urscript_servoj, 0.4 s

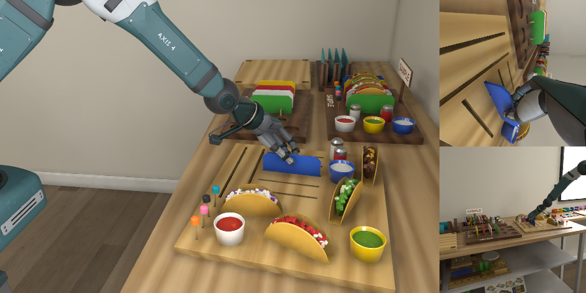R joints 60 40 100 -10 -63, 374 -579 57, -25 -63 -73, 96 -24 -12, 0, tips 16 38 125, 22 53 123, 4 52 121. Torso joints 618. Base. Camera -396 -578 495, 86 19 -46, 18 -98 -6
servoj([1.0386, 0.7066, 1.7517, -0.1682, -1.0949])
rq_move(255)
set_thumb([0.016, 0.038, 0.125])
set_index([0.022, 0.053, 0.123])
set_middle([0.004, 0.052, 0.121])
set_torso([0.618])
set_base([0.000, 0.000, 0.0000])

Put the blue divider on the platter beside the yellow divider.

servoj([1.0386, 0.6987, 1.7529, -0.1615, -1.0948])
set_thumb([0.016, 0.053, 0.120])
set_index([0.021, 0.046, 0.119])
set_middle([0.004, 0.045, 0.116])
set_base([0.000, 0.000, 0.0004])
